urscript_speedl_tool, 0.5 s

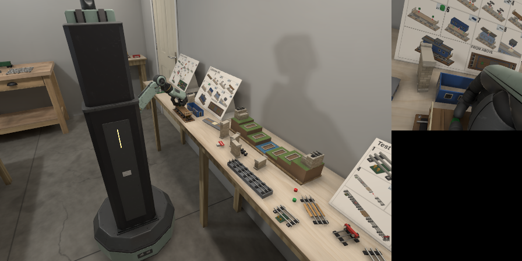R -122 641 1496, -1 97 26, 100 -1 6, 1, tips 22 40 129, 25 66 131, 8 53 80, -14 50 71. Base. Camera 692, -1 50 87, 100 1 0

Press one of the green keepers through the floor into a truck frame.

speedl(in_tool([-0.008, -0.004, 0.021, 0.00, 0.00, 0.00]), a=5)
rq_move(255)
set_thumb([0.004, 0.022, -0.013])
set_index([0.006, -0.018, -0.013])
set_middle([0.000, 0.000, -0.002])
set_ring([0.000, 0.002, -0.003])
set_base([0.000, 0.000, 0.000])
